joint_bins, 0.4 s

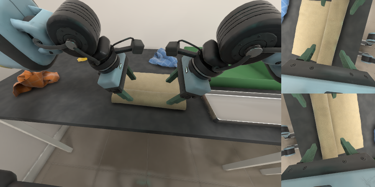R joints 152 39 -95 119 -83 67 -11, 499 -72 85, 28 34 -90, 95 0 30, 79. L joints 151 39 -94 118 -83 67 -11, 500 68 87, 29 -35 -89, -95 -1 -30, 79. Torso joints 217. Base. Head 6 46. Camera 252 8 315, 69 7 -72, 10 -100 0

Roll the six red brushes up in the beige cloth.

115 118 128 103 150 134 112 194 115 118 128 101 150 135 110 195 128 128 128 128 128 128
